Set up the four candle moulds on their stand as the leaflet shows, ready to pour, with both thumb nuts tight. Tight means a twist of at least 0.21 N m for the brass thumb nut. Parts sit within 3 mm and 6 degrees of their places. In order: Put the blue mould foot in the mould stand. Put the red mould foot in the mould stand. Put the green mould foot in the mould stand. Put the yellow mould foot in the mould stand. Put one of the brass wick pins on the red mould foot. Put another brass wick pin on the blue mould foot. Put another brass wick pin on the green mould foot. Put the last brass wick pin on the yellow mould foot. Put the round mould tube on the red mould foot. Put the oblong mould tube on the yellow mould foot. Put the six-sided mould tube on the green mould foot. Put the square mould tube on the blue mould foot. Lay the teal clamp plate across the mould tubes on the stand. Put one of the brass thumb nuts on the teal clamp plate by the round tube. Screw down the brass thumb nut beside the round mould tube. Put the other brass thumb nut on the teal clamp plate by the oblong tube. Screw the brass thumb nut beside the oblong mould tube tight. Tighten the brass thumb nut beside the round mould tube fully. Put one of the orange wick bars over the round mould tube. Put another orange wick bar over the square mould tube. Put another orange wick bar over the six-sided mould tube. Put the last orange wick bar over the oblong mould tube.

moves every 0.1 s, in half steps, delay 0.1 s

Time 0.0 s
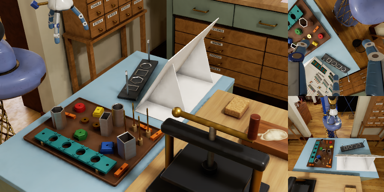C533 R424641574500600500517500599142t500418647i571541647m429541647e345564592

hold
B502500495
B507501484
B513502468
B519503453
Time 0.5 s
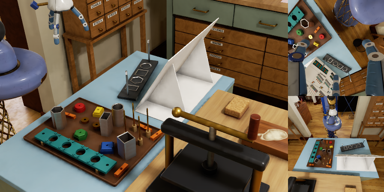C533 R425641571501600500520500598142t500418647i571541647m429541647e346564592

B523503441
B527503433
B529503429
B528503430
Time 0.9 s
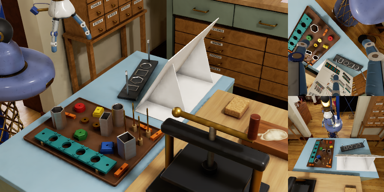C533 R428641553500600500537500593142t500418647i571541647m429541647e354564588

B526503435
B523503444
B518503456
B512502471
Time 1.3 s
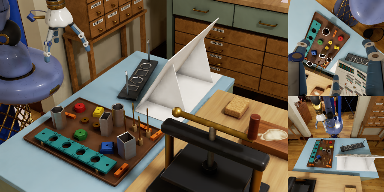C533 R429641534500600500554500584142t500418647i571541647m429541647e364564581

B505501487
hold
hold
hold
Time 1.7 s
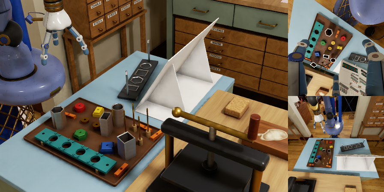C533 R429641531500600500556500583142t500418647i571541647m429541647e365564580

hold
hold
R507510491500506500500t500503500i498499500m502499500
R516522478500514500500t500508500i493496500m507496500
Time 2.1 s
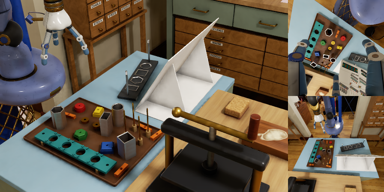C533 R429642531500600500558500582142t500419647i570540647m430540647e366564580

R530538463500522500500t500512500i490494500m510494500
R539550452500530500500t500510500i491495500m509495500
R546558444500536500500t500508500i491495500m509495500
R546562440498536500500t500506500i491495500m509495500
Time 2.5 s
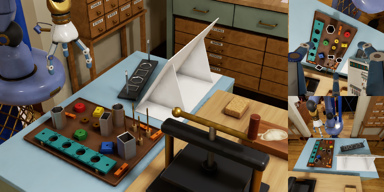C533 R437652521499600501573500568119t500432647i559534647m441534647e384566578

R544562440498536498500t500505500i491495500m509495500
R546562440498536498500t500506500i491495500m509495500
R546562440498538498500t500507500i491495500m509495500
R546562440498538498500t500507500i491494500m509495500
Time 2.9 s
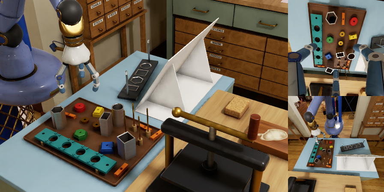C533 R447665509499600501588500547097t500440647i547528647m452527647e403575572

R546560440498536498500t500508500i490494500m510494500
R546560440498536498500t500508500i490494500m510494500
R546562440498536498500t500508500i496498500m504498500e565566458
R546562440498536498500t500508500i495498500m505497500
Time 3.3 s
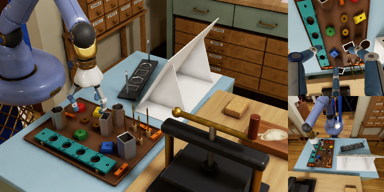C533 R455677498499600501597500525076t500449647i538521647m462522647e415584565

R546566444498534498500t500510500
R539572452498530498500t500504499i492496498m508496498
R525574468498520498500t500515496i480488493m520488493
R511568487t500502500i499499500m501500500
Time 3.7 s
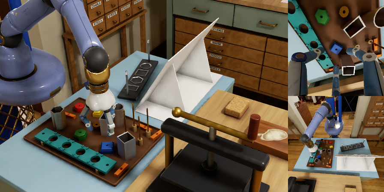C533 R464693486499600501600501501053t500460646i528516645m472516645e427603553

R502550496498502498500t500500501i507503502m494504502
R500532500i511506503m489506503
R500516502
hold
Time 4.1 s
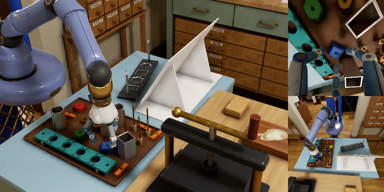C533 R464701486500600500600500500062t500461647i534519647m467519647e429606552

R500500500
hold
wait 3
R500516500
R500534500
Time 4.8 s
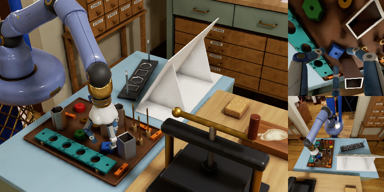C533 R464702486500600500600500500062t500461647i534520647m466520647e429606551

R500538498
R500528500
R500516500
Re506506505
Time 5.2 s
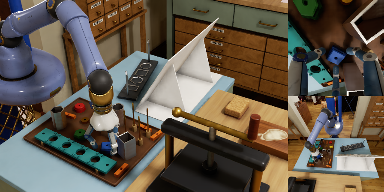C533 R464708486500600500600500500063t500461647i534520647m466520647e430609550

hold
Rt500503500i498499500m503499500
Rt500509500i493496500m507496500
Rt500506500i495497500m505497500
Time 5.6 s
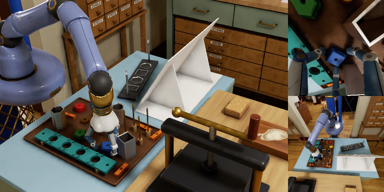C533 R464709486500600500600500500060t500462647i533519647m467519647e431610551

Rt500505499i493496499m506496499
Rt500502500i498499500m502499500
hold
Rt500506498i491496497m509496497
Rt500512496i484492494m516492494
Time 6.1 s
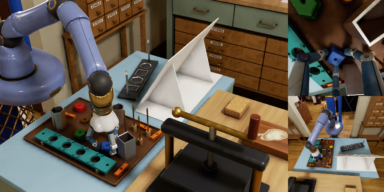C533 R464709486500600500600500500046t500470646i528515646m472515646e431610551

Rt500513495i481490492m519490492
hold
R500496500
R500478500
R500456500
R500426504
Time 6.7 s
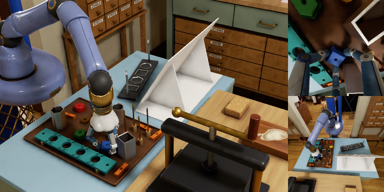C533 R464707486500600500600500500044t500472645i527515646m473515646e430609551

R501404510500502500500
R505396527
R509402545500504500500
R517422572502506500500e488454561
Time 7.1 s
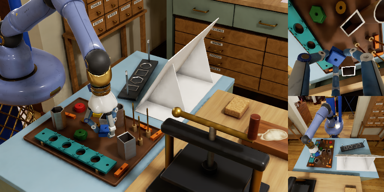C533 R465686490501600500600499499044t500472645i527515646m473515646e425596558

R521444593502506502500
R525470605500508502500
R525486609500508500500
R525492611502508500500
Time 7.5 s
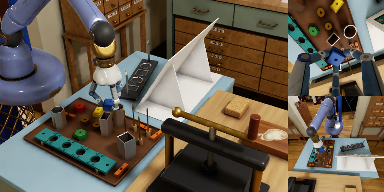C533 R470676509501600499600499494044t500472645i527515646m473515646e422588574

R525494611502508502500
R525496611502508502500e489486563
R527496611502508500500e487488563
R527494611502508500500
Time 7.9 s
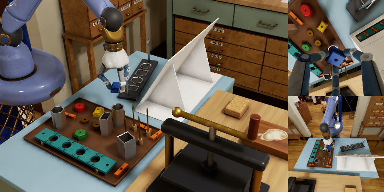C533 R474675530500600499599500488044t500472645i527515646m473515646e419584584

R525494611500508500500
R525496611500508500500
R525494611502508500500i482492493m518492493
R525494609502508502500e493504550
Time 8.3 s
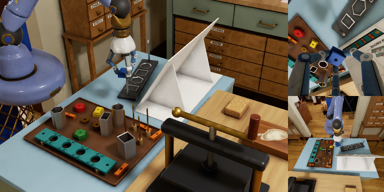C533 R481674557501600499598499481044t500472645i527515646m473515646e415582598

R525496611502508500500e495508552
R527496611500508500500
R525494609500508500500
R525496609502506500500
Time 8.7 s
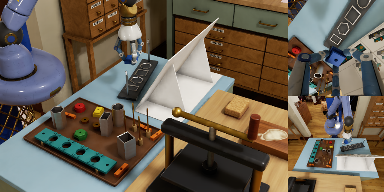C533 R486673581500600499597500475044t500472645i527515646m473515646e413584609

R525502609502508500500
R524524599500508500500
R519552586500506500500
R514582556e522538536
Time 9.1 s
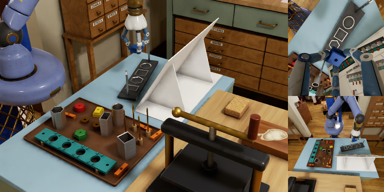C533 R491676603500600499595500470044t500472645i527515646m473515646e416589617

R507598527502502498500t500510497i481493493m519493493e527540527
R501598506e527538515
R498584498e523532508
R498560498
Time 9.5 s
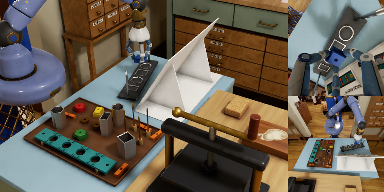C533 R492696609499600500595500469044t500473645i527515646m473515646e421598622

R500540498
R500520498
hold
hold
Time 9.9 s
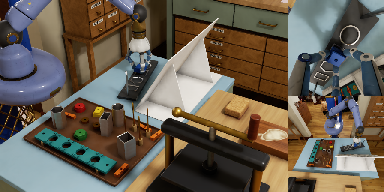C533 R492704608500600500595500469044t500473645i527515646m473515646e423600622

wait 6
R500498498
hold
hold
hold
R502502500i481493493m520494493
R504504500
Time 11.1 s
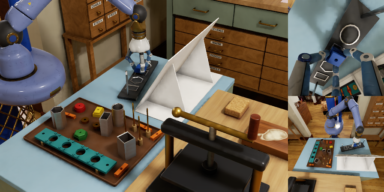C533 R492703608500600500595500469044t500473645i527515646m473515646e423600622

R504508500500498500500
R504508498
R502508498
R500510500
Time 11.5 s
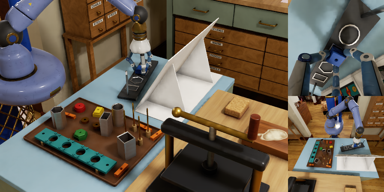C533 R494705608500600500595500470044t500473645i527515646m473516646e424601622

R500510500
R500510500
Rt500509497i480494493
R500498498
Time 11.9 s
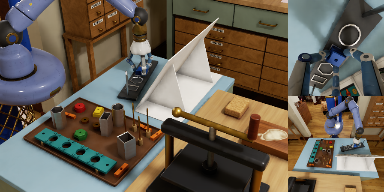C533 R494707608500600500595500470044t500473645i527515646m473516646e425602622

hold
hold
R500500500
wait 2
Rt500504499i489497497m510496497
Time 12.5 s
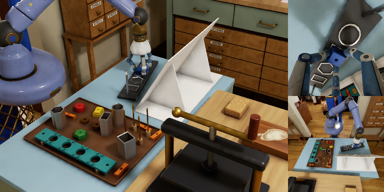C533 R494706608500600500595500470044t500473645i527516646m473516646e425601622

Rt500499500i499500500m501500500
Ri501500500m499501500
Rt500499500i501501500m499501500
Rt500498500i501501500m499501500
Rt500497500i502502500m498502500
Rt500492500i506504500m495504500
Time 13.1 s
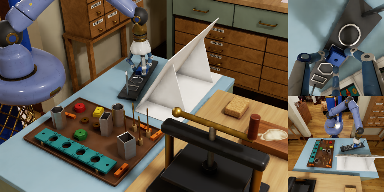C533 R494706608500600500595500470049t500470646i530516646m470516646e425601622

Rt500492500i505503500
Ri502502500m497501500
hold
R498490498
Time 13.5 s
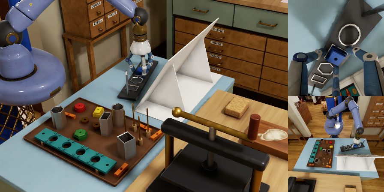C533 R494706608500600500595500470062t500462646i534520646m466519646e425602622

R498474498
R493452491
R484428482t500500501
R467424464t500499500i501500500m499501500
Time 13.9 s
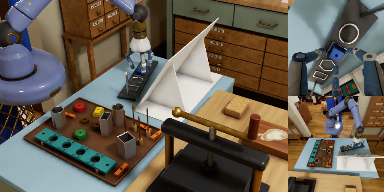C533 R493701607500600500595500470062t500461646i534520646m466519646e423598621

R451436447498498500500t500499500
R439458431t500499500e456448475
R431478425498498502500e460456474
R430492422498498502500e465462470
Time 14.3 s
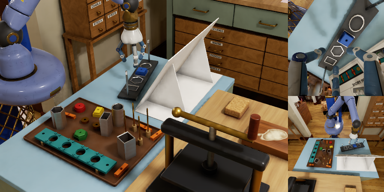C533 R482687595501600499596499471063t500460646i534520646m465520646e411584614

R430496420496498502500
R428496420
R428496422496498502500
R428498422
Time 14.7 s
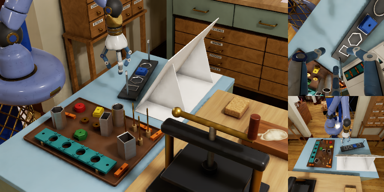C533 R467686578501600498596498472064t500460646i534520646m465520646e404576606

R428498422496498502500
R430496420e469478465
R430496420498498500500e471482467
R430498420496498500500
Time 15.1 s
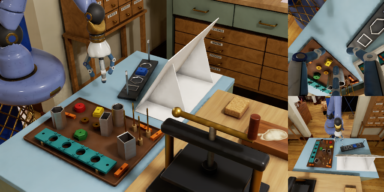C533 R452686561502600496596497474064t500460646i534520646m465520646e397571597

R428498422496498502500
R433508427
R442530434498498502500
R459550454
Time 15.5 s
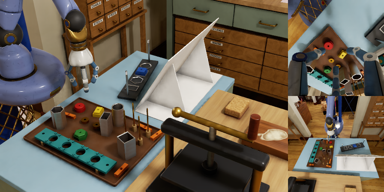C533 R437687545502600495597497475064t500460646i534520646m465520646e394569590

R480562478
R494558495498500500500
R500544500
R500524500
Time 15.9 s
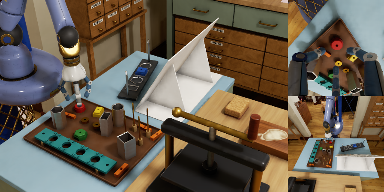C533 R433699541501600494597497476064t500460646i534520646m465520646e403573586

hold
hold
hold
hold
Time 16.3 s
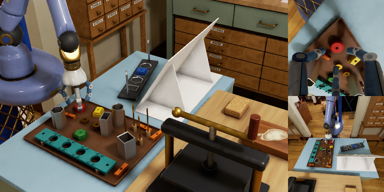C533 R433701541502600494597497476064t500460646i534520646m465520646e404574586

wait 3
R502516500
R504532500498500500500
R502536500
R500528500
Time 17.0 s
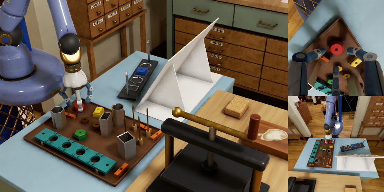C533 R434706541502600493597497476064t500460646i534520646m465520646e408576584

R498516500
hold
hold
Rt500502500i498499500m502499500
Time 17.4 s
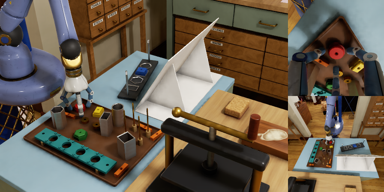C533 R434709541502600493597497476064t500460646i534520646m465520646e410577583

Rt500508500i493496500m507496500
Rt500505500i496498500m504498500
Rt500504499i494497499m506497499
Rt500501500i499499500m501500500
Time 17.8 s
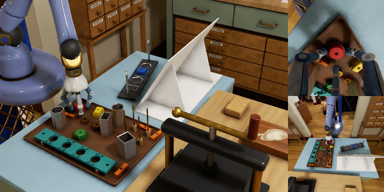C533 R434709541502600493597497476053t500466646i530517646m469517646e410577583

Rt500504500i496498500m503498500
Rt500499501i501500501m503498501
Ri501500500
R502498500t500503499i497497499m502499499
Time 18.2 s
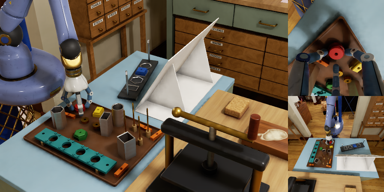C533 R434709541502600493597497476050t500466647i529517647m473516647e410577583

R502482500t500510497i489493496m509495496
R506466505t500515495i482489493m515492493
R521454526500498498500t500515495i482488493m514492494e472484539
R541454548500496500500t500515495i485486493
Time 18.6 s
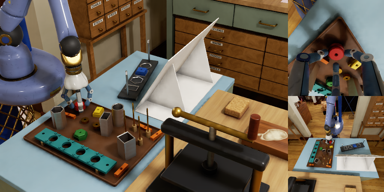C533 R435704542502600493597496476037t500469646i524519645m484510642e405575588

R558470566500496500500i488483494m504498499
R567486575500496500500i489482494m502499500
R568494579502494500500t500514496i490481494m501500501
R568496581502494500500
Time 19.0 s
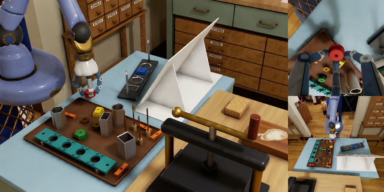C533 R445698554503600493598496479033t500470646i522519646m488507641e404575596

R568494581502494500500t500512496i492482494m499501501e515520548
R570494582500494500500t500511496i494483495m496502501
R570494582500494500500t500509497i496486497m495503502
R568496579502494498500t500508498i496488497m495503502
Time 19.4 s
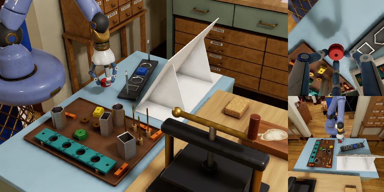C533 R462697574502600493599497483036t500469646i525517646m486508642e408580609

R568496579502494498500t500510497i492487496m499500501
R568494579502494498500t500513496i489486494m502498499
R570494580502494498500i488485494m504497498e522534540
R570494580502494498500
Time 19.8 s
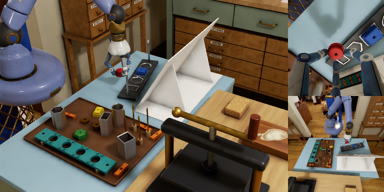C533 R476696591502600494599497487037t500469647i527516646m485509643e413586617

R570494582500494500500t500512496i489486494m501500499
R568494579500494500500t500511497i490487495m498501501
R568496579502494498500t500510497i491487496
R565500575
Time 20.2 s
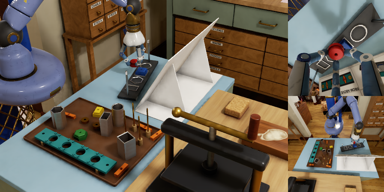C533 R491695609502600494600498492036t500469647i527516646m486508642e419596623

R549520555502496498500
R529540531m499501501
R513542511
R504530502
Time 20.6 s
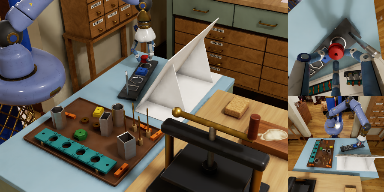C533 R500700619502600495600498494038t500469647i527516647m485509643e425604625

R500516498t500509497i492488496m499501500
Ri492489496m498501500
hold
Ri491488496m500500499
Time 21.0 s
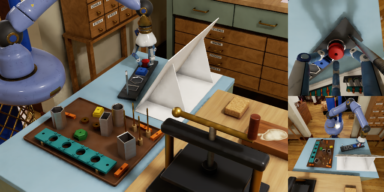C533 R500703619503600495600497494039t500469647i527516647m483510643e425605625

Rt500511497i489487495m502499499
Rt500512496i488486494m504498499
Rt500513496i487485494m504498499
Rt500512496
Rt500511496i489486494m499500500
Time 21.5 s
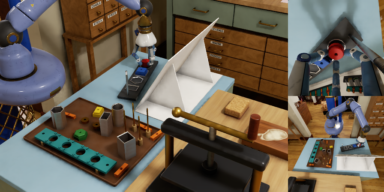C533 R500703619503600495600497494036t500469647i527516647m486508642e425605625

Rt500510497i490487495m498501501
Rt500509498i492489496m496502502
R500502502500498500500
R499504506t500509497e499506508
R499506506500498500500i493489496e499508508
R498508504t500508497i493490496m498501500e502506504
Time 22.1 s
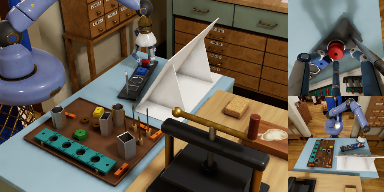C533 R500704620503600495600497495039t500469647i527516647m483510644e425606626

R498510502e504504500
R500508500t500510497i490488496m501499499e504504500
R500508500t500513496i487486494m505497498e502504500
R500508500t500515495i485484492m508496496e502504500
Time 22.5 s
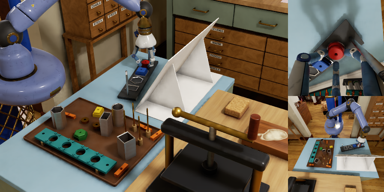C533 R500706620503600495600497495039t500469647i527516646m483510643e426607626

Re502502500
Rt500514495i486485493m502499499
R500500500t500513495i488485494m498501501
hold
